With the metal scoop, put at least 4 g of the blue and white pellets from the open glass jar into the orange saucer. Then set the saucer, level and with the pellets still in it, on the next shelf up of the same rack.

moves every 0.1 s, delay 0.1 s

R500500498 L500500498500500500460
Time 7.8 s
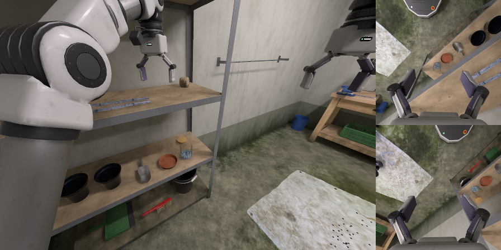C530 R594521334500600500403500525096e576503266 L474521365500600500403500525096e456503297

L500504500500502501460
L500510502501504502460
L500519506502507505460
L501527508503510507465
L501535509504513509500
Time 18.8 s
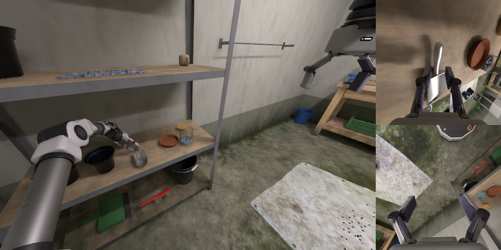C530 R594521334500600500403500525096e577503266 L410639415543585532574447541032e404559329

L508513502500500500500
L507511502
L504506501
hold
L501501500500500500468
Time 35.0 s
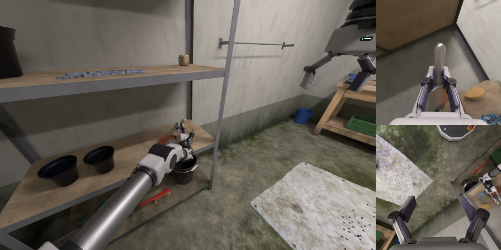C530 R594521334500600500403500525096e576503266 L487606435478447582575545549016e477584333

hold
hold
L499498500
hold
L499498499
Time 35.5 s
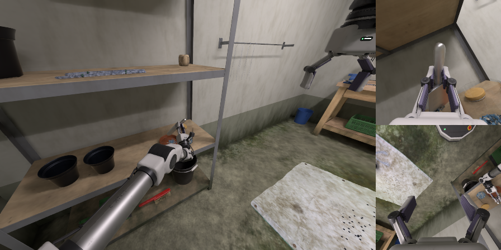C530 R594521334500600500403500525096e576503266 L487606435478447582575545549016e477584334

hold
hold
L498499499499501499500
L495500499498502496500
L492501499497503494500
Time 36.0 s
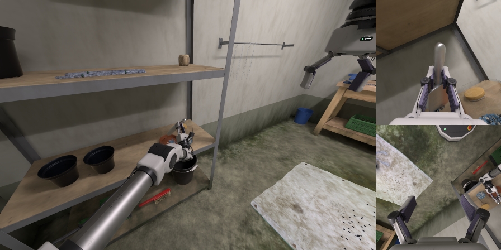C530 R594521334500600500403500525096e576503266 L486606435478448583576544548016e476584334

L490502500496503492500
L488505501495504490500
L485506502494504488500
L484507503494505488500
L484507504494505488500
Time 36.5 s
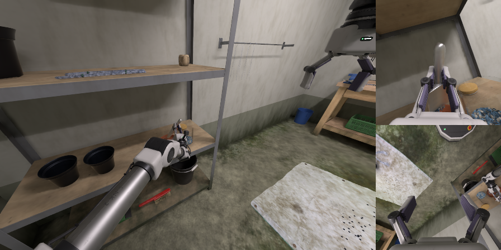C530 R594521334500600500403500525096e576503266 L480609436476459588585534539016e475577334

L485508504494505490500
L487507503495504491500
L490507502496503494500
L492507502497502496500
L493507502498502497500
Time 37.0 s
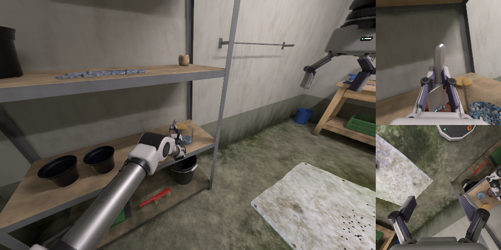C530 R594521334500600500403500525096e576503266 L474613438478470593592524530016e471572335

L495507502499502497500
L497504500
hold
L499501499499500500500
hold
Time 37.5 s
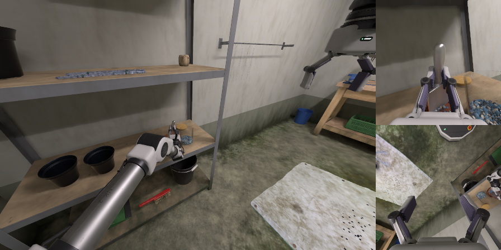C530 R594521334500600500403500525096e576503266 L472615439479472594594521528016e469573336

hold
hold
hold
hold
hold
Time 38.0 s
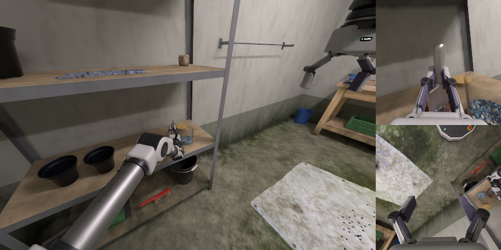C530 R594521334500600500403500525096e576503266 L472615440479472594594521528016e469573336

hold
hold
hold
hold
L496500500
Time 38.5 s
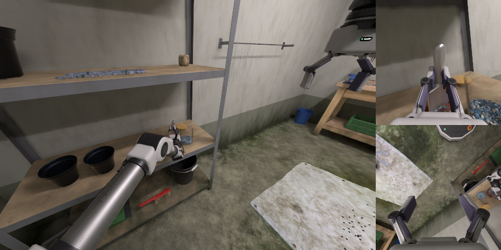C530 R594521334500600500403500525096e576503266 L472615440479472594594521528016e469573336

L493498502499500499500
L491498504
L491498505499500499500
L490497505499500499500
L491496505499500498500
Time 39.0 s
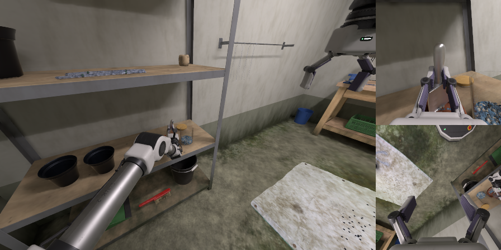C530 R594521334500600500403500525096e576503266 L469615441478474594594520527016e467573336

L492492504498500497500
L493488504498500496500
L492482503496499494500
L492481503495499492500
L492479504494498489500
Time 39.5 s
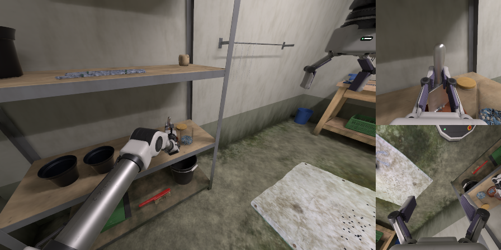C530 R594521334500600500403500525096e576503266 L465610444476480595595514527016e464568336

L492481504493498488500
L492483504492498488500
L491486504492499488500
L492490504493499489500
L493493503494499491500
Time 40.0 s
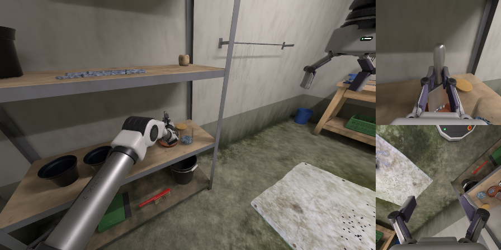C530 R594521334500600500403500525096e576503266 L461602447471498596596498529016e462555334

L495495502496500493500
L496496501497500495500
hold
hold
hold
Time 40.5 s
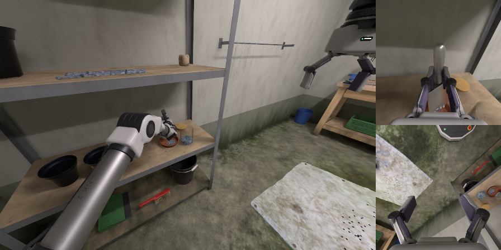C530 R594521334500600500403500525096e576503266 L459601448471506596595491529016e460551333

hold
hold
L500499498
hold
hold
L500499499
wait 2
L497498500499500497500
L495497502497500494500
L491497504495500491500
L489498505493500488500
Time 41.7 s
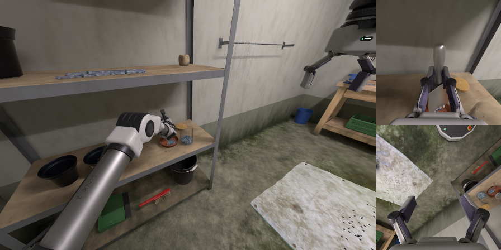C530 R594521334500600500403500525096e576503266 L458601448471509595595488530016e459550333

L486499507491500485500
L485500507490500484500
L486501507490500483500
L486503506490500483500
L488505505490500485500
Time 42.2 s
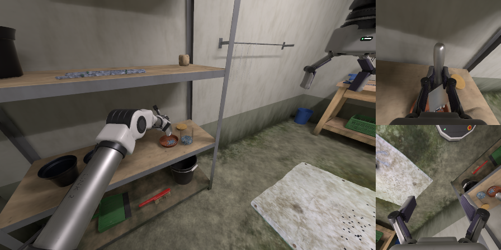C530 R594521334500600500403500525096e576503266 L451601452476530592589469533016e453548333

L489505504491501486500
L491503503494502489500
L490499501496503491500
L486503496497507491500
L481508492498511490500
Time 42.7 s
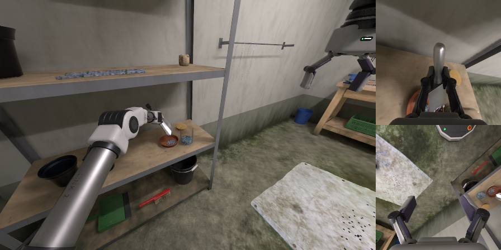C530 R594521334500600500403500525096e577503266 L446604455486546588581455537016e446549334

L479515488498514488500
L482520483498514487500
L485522479499514486500
L487521476499513485500
L487522474499513484500
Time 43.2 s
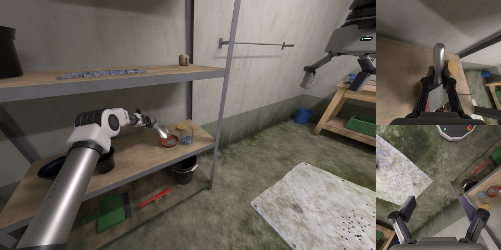C530 R594521334500600500403500525096e577503266 L437611451515549586577439521016e429549333

L487524472497512484500
L484529470493511487500
L482530469488511490500
L481529470484511495500
L481525471482510500500
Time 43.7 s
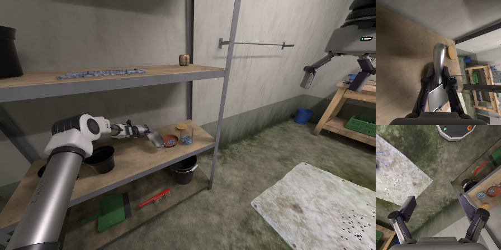C530 R594521334500600500403500525096e577503266 L429624438543548576563423513016e413554331

L482522472481508503500
L482519473481507505500
L481518475481505507500
L480518475481503508500
L482517478483502508500
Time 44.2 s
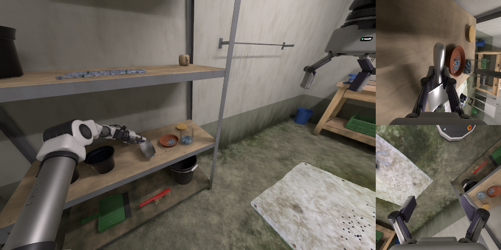C530 R594521334500600500403500525096e577503266 L420635425550570551568432526016e407558330

L486515482486501507500
L490514486489500506500
L494515490492500505500
L497514493495500503500
L499512496498500502516
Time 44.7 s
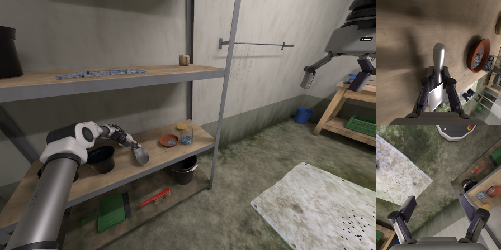C530 R594521334500600500403500525096e577503266 L413643417543584533575446538016e407562331

L500507497
hold
L500500498
hold
hold
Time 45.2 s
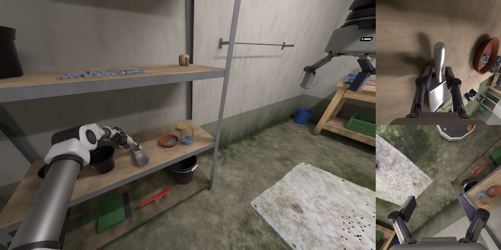C530 R594521334500600500403500525096e577503266 L413647417542585532576448539032e407564331

hold
hold
hold
hold
hold
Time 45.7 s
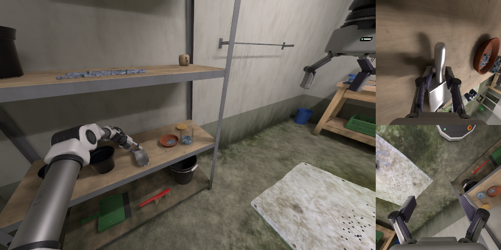C530 R594521334500600500403500525096e577504266 L413647417542585532576448539031e407564331

hold
hold
hold
hold
hold
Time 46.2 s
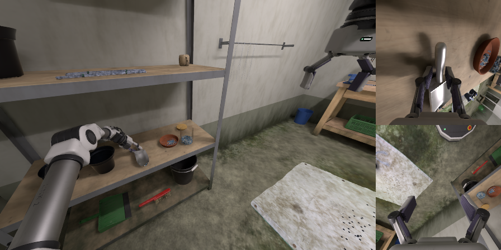C530 R594521334500600500403500525096e577504266 L413647417542585532576448539031e407564331

hold
hold
hold
hold
hold
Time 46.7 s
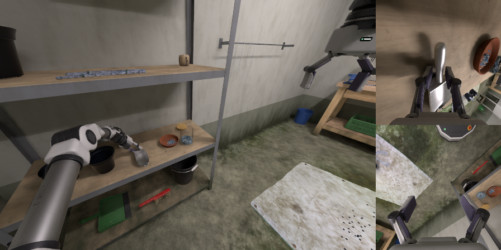C530 R594521334500600500403500525096e577504266 L413647417542585532576448539031e407564331

hold
hold
hold
hold
hold
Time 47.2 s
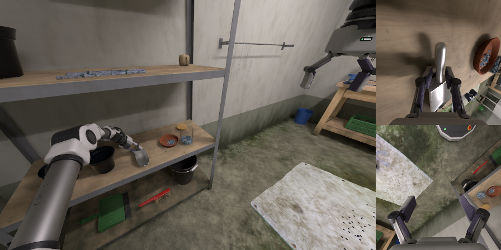C530 R594521334500600500403500525096e577504266 L413647417542585532576448539031e407564331

hold
hold
hold
hold
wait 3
L497491496
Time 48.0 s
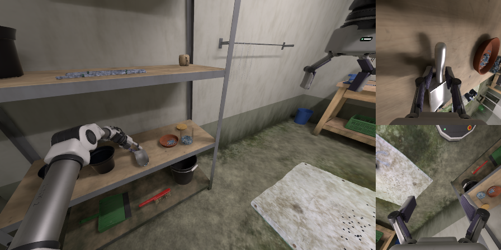C530 R594521334500600500403500525096e577504266 L413647417542585532576448539031e407564331

L494483493500500499494
L495474493501498496500
L501472495501495492500
L508475500502492488500
L515480503503490485500
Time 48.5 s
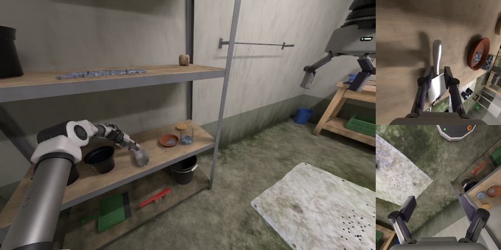C530 R594521334500600500403500525096e577503266 L411639415545582534572444541026e403557328

L519485505503489483500
L519485505502489483500
L518486506501489482500
L517486506501489483500
L517487507501488483500
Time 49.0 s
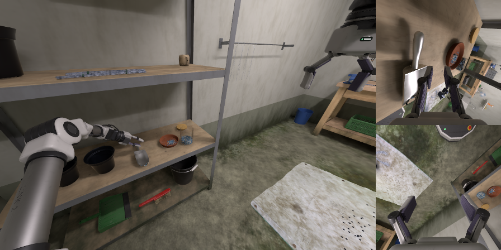C530 R594521334500600500403500525096e577504266 L420631418559566547545426550026e401554326

L517487507501488483500
L516487507500487483500
L515488506499487484500
L514489506498487484500
L514489507498487485500
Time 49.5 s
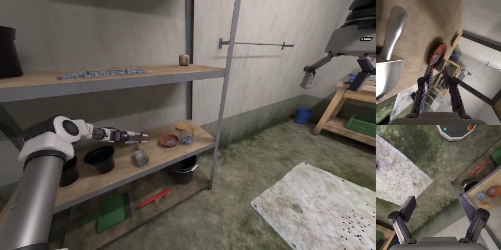C530 R594521334500600500403500525096e577503266 L428625422563548560510418556026e401552325

L513490507498487485500
L513491507497487485500
L512493506497487485500
L512494506496487485500
L512495506496486486500
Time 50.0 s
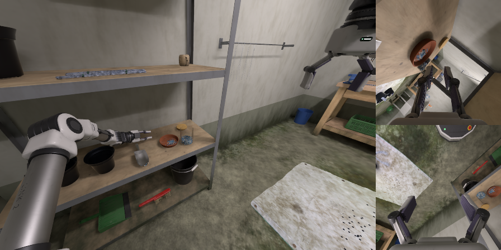C530 R594521334500600500403500525096e577503266 L434621426559535572475423558026e405550326

L512496505495486486500
L512496505495486486500
L511497505495486486500
L511499504495486487500
L511500504495485487500
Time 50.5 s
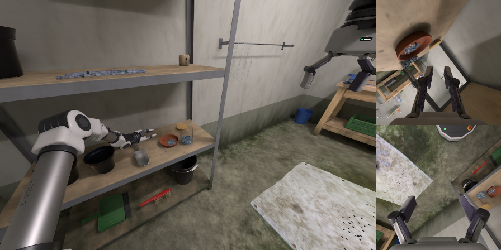C530 R594521334500600500403500525096e577503266 L440620429548528583443438554026e411548328

L512501503494485488500
L512502503494485488500
L512502502495485488500
L512503502495484488500
L511503501495484489500
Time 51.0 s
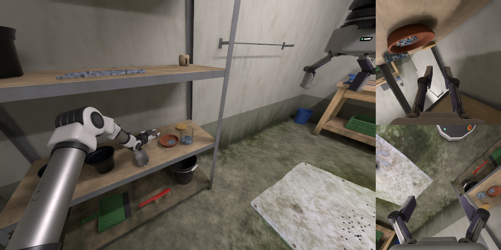C530 R594521334500600500403500525096e577503266 L445621432532528591419458541026e422546331

L511502501496484489500
L511502500496483489500
L511503500497482489500
L510502499497482489500
L510502498498483490500
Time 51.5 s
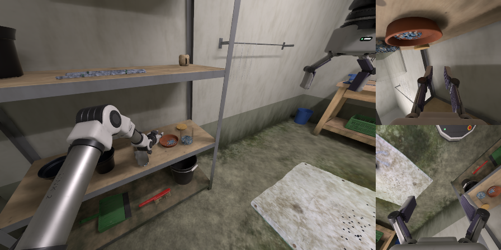C530 R594521334500600500403500525096e577503266 L450623433511531595404479518026e436545332

L509500497498483490500
L508500497499482490500
L508500497499482489500
L508500496499482489500
L507500495499483489500
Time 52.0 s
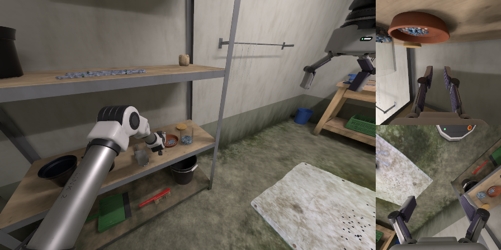C530 R594521334500600500403500525096e576503266 L454624432488533594401498488026e451544332

L506500495500483489500
L505501494500483488500
L505501493499483488500
L505501493499483488500
L505502493499484487500
